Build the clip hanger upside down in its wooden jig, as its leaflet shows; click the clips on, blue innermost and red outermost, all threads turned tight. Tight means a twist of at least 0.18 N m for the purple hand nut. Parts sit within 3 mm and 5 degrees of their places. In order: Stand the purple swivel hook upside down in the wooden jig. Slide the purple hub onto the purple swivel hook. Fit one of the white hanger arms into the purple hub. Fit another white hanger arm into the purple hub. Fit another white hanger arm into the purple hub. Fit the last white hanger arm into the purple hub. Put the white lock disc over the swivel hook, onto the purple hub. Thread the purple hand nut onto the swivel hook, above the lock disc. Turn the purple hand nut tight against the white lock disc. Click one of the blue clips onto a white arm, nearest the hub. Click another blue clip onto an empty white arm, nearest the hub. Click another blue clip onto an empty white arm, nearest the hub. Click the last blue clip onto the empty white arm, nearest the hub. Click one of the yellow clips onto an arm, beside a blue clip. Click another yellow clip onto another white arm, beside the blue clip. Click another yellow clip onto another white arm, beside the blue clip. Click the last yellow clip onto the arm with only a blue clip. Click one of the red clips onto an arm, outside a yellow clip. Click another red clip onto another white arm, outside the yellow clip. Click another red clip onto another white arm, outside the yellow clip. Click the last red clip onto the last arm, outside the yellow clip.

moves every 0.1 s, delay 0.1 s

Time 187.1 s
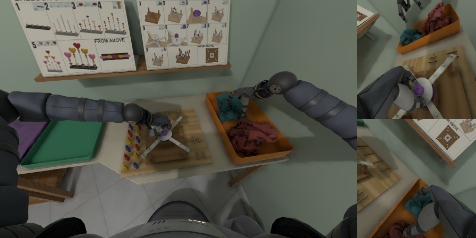C549 R571605357500600500468500595092t515493624i524601625m506600625r490540566l479540560e629569271 L481629334500600500424500436023t515480624i515426625m506457574r490460566l479461560e391550295 E500549

Lt500496500i500505500
Lt500495500
Lt500495500i500506500
Lt500496500i500506500
Lt500496500i500506500
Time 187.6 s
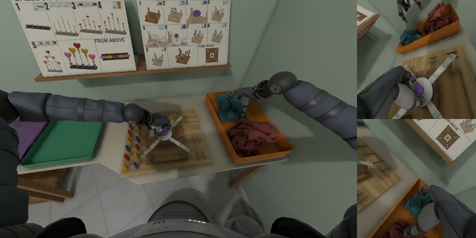C549 R571605357500600500468500595092t515493624i524601625m506600625r490540566l479540560e628569271 L480629334500600500424500436017t515475624i515431626m506457574r490460566l479461560e391550295 E500549

Lt500496500i500501500
Lt500494499i501508498
Lt502481494i504522493m500500497r500500498l500500498
Lt503468487i506534485r500500497l501500497
Lt504465484i506537482m500500497
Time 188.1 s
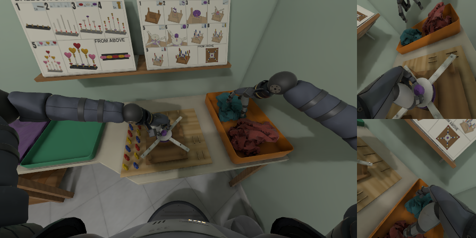C549 R571605357500600500468500595092t515493624i524601625m506600625r490540566l479540560e628569272 L480629334500600500424500436012t515472624i515434626m506457574r490460565l479461559e391550295 E500549

Lt504464484i506537482m500500497r500500497l501499497
L500499500m500500497r500500497
L500498500500502500500m500500497l500500498
L500499500500509500500m500500497r500499497l500500498
